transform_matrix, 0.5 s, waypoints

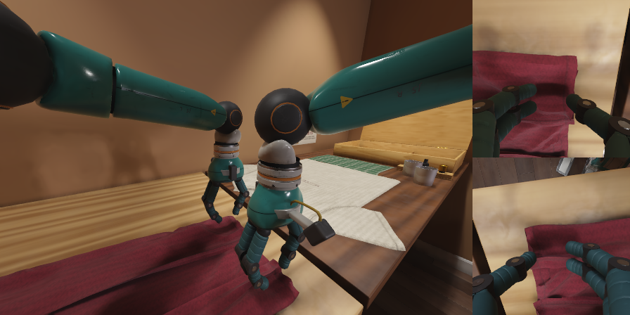R 408 -58 54, -1 1 -100, -46 89 1, 34, tips 0 -26 145, 12 25 146, -12 25 146. L 561 25 55, -2 1 -100, 46 -89 -2, 34, tips 0 26 145, 12 -25 146, -12 -25 146. Base. Head 0 14. Camera 201 0 288, 97 0 -24, 0 -100 0
right matrix: -0.888 -0.459 -0.010 0.408 -0.459 0.888 0.006 -0.058 0.006 0.010 -1.000 0.054; gripper: 0.034; thumb: 0.000 -0.026 0.145; index: 0.012 0.025 0.146; middle: -0.012 0.025 0.146
left matrix: 0.890 0.456 -0.016 0.561 0.456 -0.890 0.011 0.025 -0.009 -0.017 -1.000 0.055; gripper: 0.034; thumb: 0.000 0.026 0.145; index: 0.012 -0.025 0.146; middle: -0.012 -0.025 0.146
base: 0.000 0.000 0.000
head: 0.001 0.244

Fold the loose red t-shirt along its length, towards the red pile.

right matrix: -0.881 -0.473 -0.012 0.410 -0.473 0.880 0.027 -0.058 -0.002 0.030 -1.000 0.019; thumb: 0.000 -0.027 0.145; middle: -0.012 0.024 0.146
left matrix: 0.883 0.467 -0.030 0.562 0.468 -0.883 0.038 0.026 -0.009 -0.047 -0.999 0.019; thumb: 0.000 0.027 0.145
head: 0.001 0.241
